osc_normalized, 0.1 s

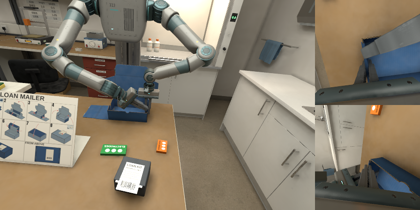R 437 188 875, -30 75 -59, 0 -62 -78, 2. L 382 200 810, 1 0 -100, 0 -100 0, 9. Base. Camera 1227 206 1388, -85 6 -52, 1 100 9

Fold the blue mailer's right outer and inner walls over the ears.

[0.002, -0.003, -0.014, 0.000, 0.000, 0.000, 1.00, 0.001, -0.001, -0.009, 0.000, 0.000, 0.000, 0.90, 0.000, 0.000, 0.000]
